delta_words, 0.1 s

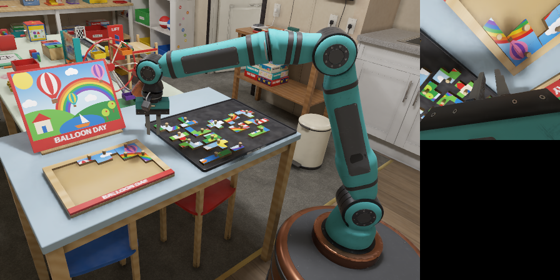R -168 564 1011, -1 100 0, -99 -1 -15, 22. Camera 1422, 3 50 86, 100 -6 0

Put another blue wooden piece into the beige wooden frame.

R right 79 down 2 away 43 tipaway 1 ccw 6
